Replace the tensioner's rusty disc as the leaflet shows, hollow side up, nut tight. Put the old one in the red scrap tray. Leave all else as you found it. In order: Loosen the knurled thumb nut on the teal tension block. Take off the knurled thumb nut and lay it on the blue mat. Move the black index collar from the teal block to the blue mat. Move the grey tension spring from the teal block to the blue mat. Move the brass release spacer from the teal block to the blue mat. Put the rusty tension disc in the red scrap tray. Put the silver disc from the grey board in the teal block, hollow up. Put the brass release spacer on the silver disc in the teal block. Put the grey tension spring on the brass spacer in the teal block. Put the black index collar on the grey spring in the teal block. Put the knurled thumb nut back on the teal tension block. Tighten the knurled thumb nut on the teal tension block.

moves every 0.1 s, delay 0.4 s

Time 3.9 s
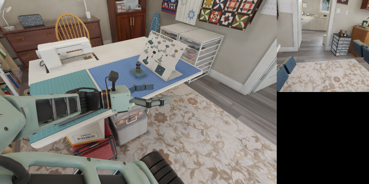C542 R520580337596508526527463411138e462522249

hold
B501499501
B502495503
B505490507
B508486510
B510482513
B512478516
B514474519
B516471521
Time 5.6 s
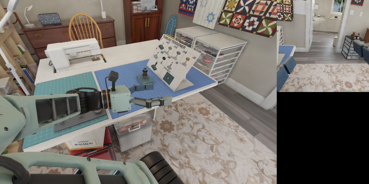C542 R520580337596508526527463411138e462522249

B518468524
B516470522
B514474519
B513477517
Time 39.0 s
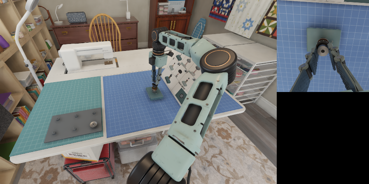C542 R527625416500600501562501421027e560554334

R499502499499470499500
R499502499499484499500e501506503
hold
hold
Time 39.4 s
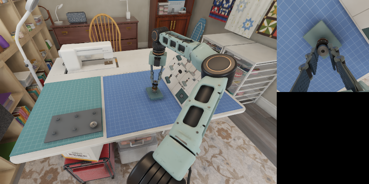C542 R527625416500600501599501489027e562559335

hold
R500500500500500500500
hold
hold
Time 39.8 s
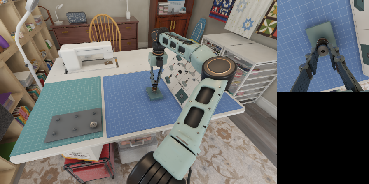C542 R527625416500600501598500518027e563561336

hold
R499501499500511500514
R499502499500524500509
R499502499500536500500e497495500
R500500500500545500500
R500500500501550500500
R500499500501552500500e496491498
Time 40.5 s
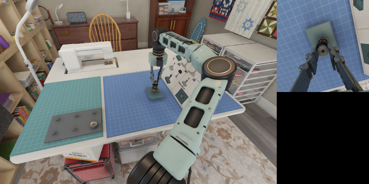C542 R527625416500600501599500512028e563560336

R500499500501550501500
R500500500501551501500
R500500500500551500500e494491498
R500500500500551500500
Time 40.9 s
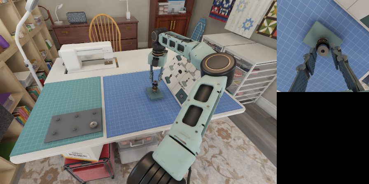C542 R526626416500600500586500450036e561556335

R500500501501551501500
R500499500501550501500e494490497
R500500500501551501500
R500500500501550500500e493491498
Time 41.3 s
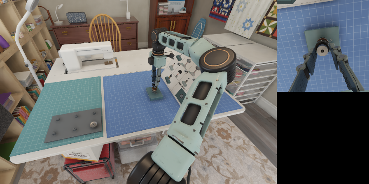C542 R526626416500600500527500404036e559553334

R500499500500551500500
R500500500500551501500
R500500500501550501500e492490498
R500499500501551500500
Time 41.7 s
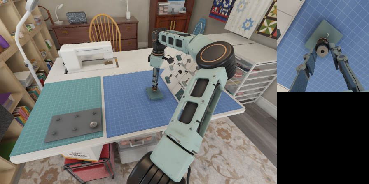C542 R526626416500600500452500412036e556548333

R501499500501551500500
R500499500501551501500e491491498
R500500500501550501500
R500500500500550501500
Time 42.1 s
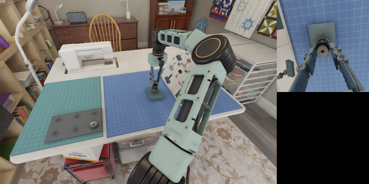C542 R526626416500600500404500471036e552543332

R499499500500550501500e490493499
R500500500501551500500
R501500500501550500500e490493499
R500499500501549500500
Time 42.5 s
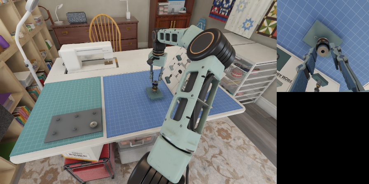C542 R526626416500600500412500547036e547539331

R500499500501539500500
R500500500500529501500
R500500500500516501500
hold
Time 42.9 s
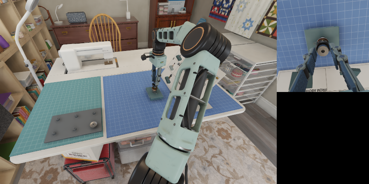C542 R526626416500600500470500595036e542536331

hold
hold
R500500500500489499484
R500500500500477499500e508504501
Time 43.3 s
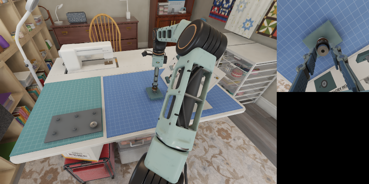C542 R526626416500600500515500599036e539534331

R500501500499464500500
R501501500499454500500
R501501500499450499500e512508501
R501501500499449499500
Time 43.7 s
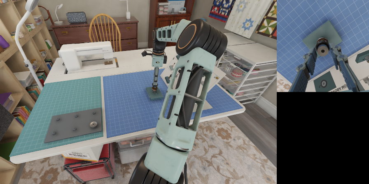C542 R526625416500600500508500600034e539534331

R501501500499449500492
R501501501499449500500e512510502
R500501501499449499500
R500502501499450499500e511510502
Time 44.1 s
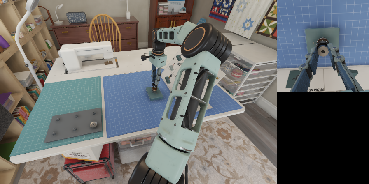C542 R526625416500600500447500585027e544537331

R500502501500449499500
R500502501500449500500
R500502501499449500500e509512503
R499502501499449499500
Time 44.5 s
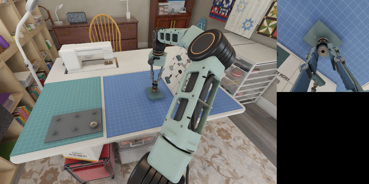C542 R526625416500600500403500523027e549540332

R499502501499449499500e509513503
R499502500499449500500
R499502500499449500500
R498502500499449500500e508512503
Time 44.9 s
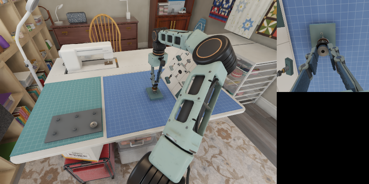C542 R527625416500600500414500449027e553545332

R498502500499449500500
R498502500499448500500
R498502499498450500500e507514503
R498502499498450500500
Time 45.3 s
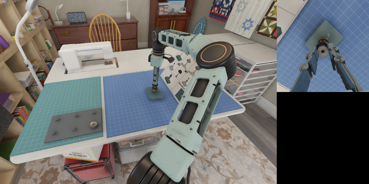C542 R527625416501600500475500403026e556549333

R498502499498449500500
R498501499499448500500e504511504
R498500498499448499500
R499499499499451499500
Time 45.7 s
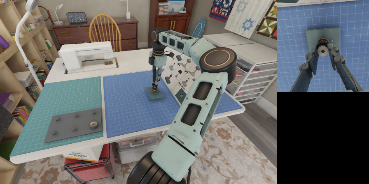C542 R527625416500600501550501413026e560554334

R499499499498460500500e502509503
R499499499499471500500
R499499498499485500500
hold
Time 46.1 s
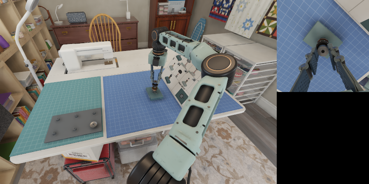C542 R527625416500600501596500473026e562558335

hold
R499500499500500500500
hold
hold
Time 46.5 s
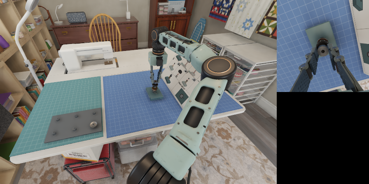C542 R527624416500600501598500518026e563560336

R500496499
R498492498499502500500
R489490495500507500500
R479492492500512500500
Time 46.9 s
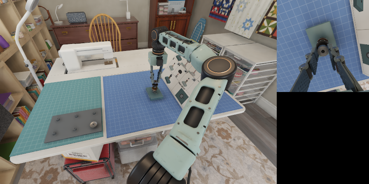C542 R526624416500600501598500519026e563560336

R472498489500516500500e495495501
R470505488500518500500e495496502
R468510487500519501500e494495502
R468510487500519501500e493495502
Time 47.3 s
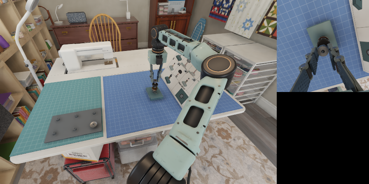C542 R525622415500600500599500514026e562558335

R469511487500518501500
R468510488500518501500
R468510487500519501500
R469511487500518500500
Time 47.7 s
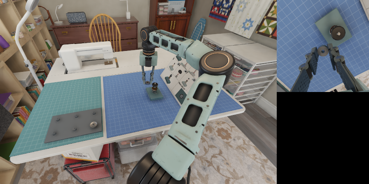C542 R512623410500600500599500488026e559556336

R469512488500518500500e488498506
R469515488500518501500e489501507
R470523488500518501500e488502508
R471530488500517501500e487504510
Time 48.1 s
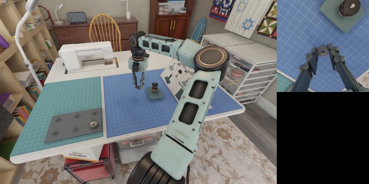C542 R498628404500600500592500460026e555553337

R479534492500512501500e491508510
R489533496501507501500e495511509
R496526498e499510506
R498516499500501500500e500508504
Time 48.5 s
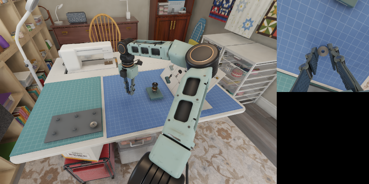C542 R484635399500600500577500437026e549552341

R500507500
hold
hold
R500500500
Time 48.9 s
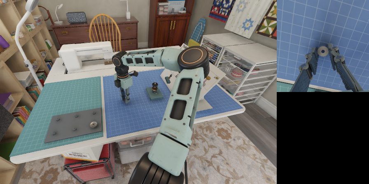C542 R478649396500600500569500427026e546556344

hold
hold
hold
R500501500500500500525
hold
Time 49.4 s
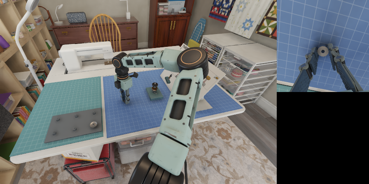C542 R478650396500600500568500427026e546557345

hold
hold
hold
hold
R500498500
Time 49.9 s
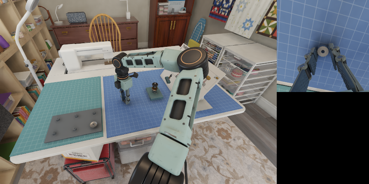C542 R478650396500600500568500427036e546557345

R500493500
R502485501501500499500
R507474503503500498500
R516467506505500495500e502481488
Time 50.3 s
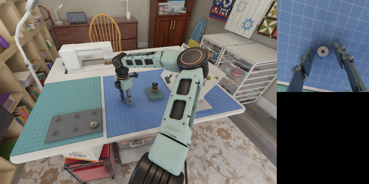C542 R478650396500600500568500427052e546557345

R527468510508500491500
R535473514510500488500
R539478515511500487500
R540482516512500487500e501480483
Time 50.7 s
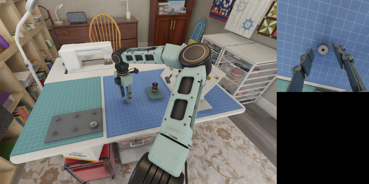C542 R480641397502600503568501427052e546553342

R539483515512500487500e501483484
R539483515512500487500e499483484
R539484515512500487500e498484485
R539486515512500487500e498487488
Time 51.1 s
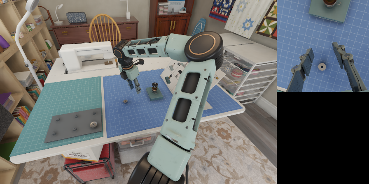C542 R496631403519596519569500427052e546542335

R537489515512500487500e498490490
R531494512510500489500e498494494
R521501508507500492500
R511506504504500496500
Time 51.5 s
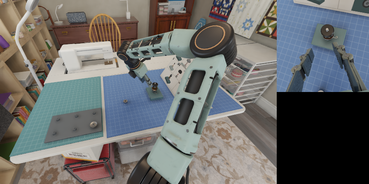C542 R513623410537586536569500427052e546535328

R504505502
hold
R500500500
hold
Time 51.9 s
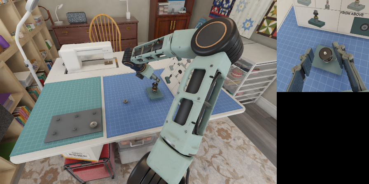C542 R525622415548574546569500427052e546532325

R500503500
R500509500
R501514501
R501515501
R500512500
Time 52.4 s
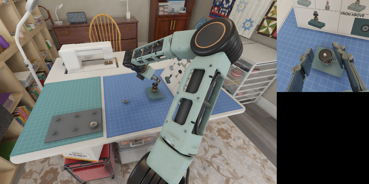C542 R525623415549574547569500427052e546533325

R499507500500501500500
hold
hold
hold
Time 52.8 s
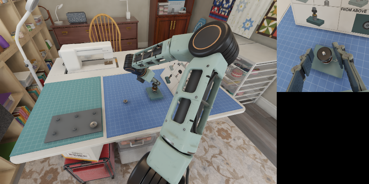C542 R526629415549574546569500427052e546535328

hold
R501500500500500500481
hold
R500500500
hold
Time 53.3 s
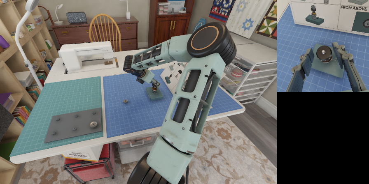C542 R525630415549574546568500427052e546535329

hold
R500500500500500500494
hold
hold
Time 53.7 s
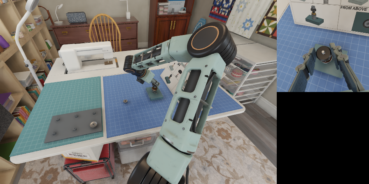C542 R525630415549574546568500427037e546535329

R500495500e502500499
R500490500e502498496
R500487500e500495494
R498486498e498493494
R490487492e495491494
R480491483e491491495
R470501475e487493500
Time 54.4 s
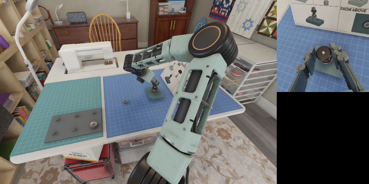C542 R526628415549574546568500427037e546535328

R464509470e484496505
R461514468e481499509
R462516468e480501512
R462518467e478504514
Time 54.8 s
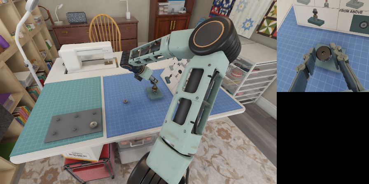C542 R521623411549574546568500427037e544531325

R463521468e477507517
R467527472e477513521
R472533477e477518524
R482536485e481522524
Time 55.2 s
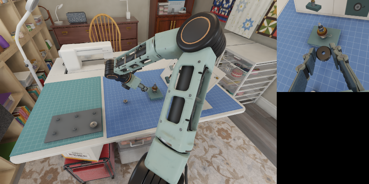C542 R505628398549573547568500427037e536530328

R491533493500499500500e488521520
R496525497
R498516499
R500508499
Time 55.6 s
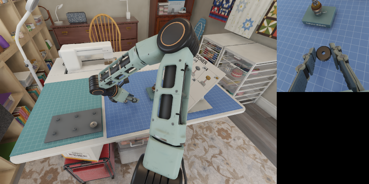C542 R490639385550573546568500427037e525536338

hold
hold
R500500500500500500515
hold
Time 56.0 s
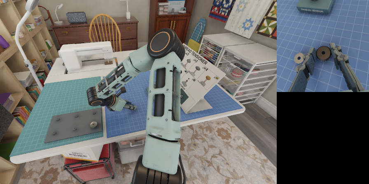C542 R488651383550573547569500427037e521543344

hold
hold
R500499500
R500494500
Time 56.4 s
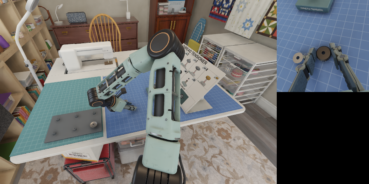C542 R488651383549573547569500427038e521543344

R501487501
R504478503e509486488
R508471507e514483484
R517469514e519481480
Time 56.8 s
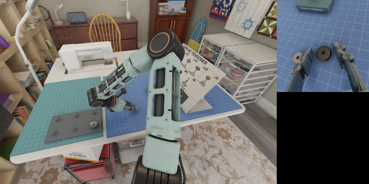C542 R488651383549573547569500427052e521543344

R525471521e521482478
R530475526e522487480
R533478528e521491483
R534482528e519494486
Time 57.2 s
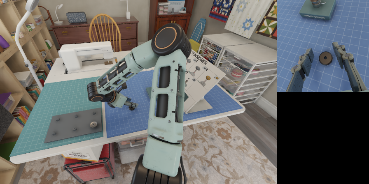C542 R489642384549573547569500427052e524538339

R534482529501500499500e517496488
R533483528e515498490
R533484528e514500491
R531488526e513502494
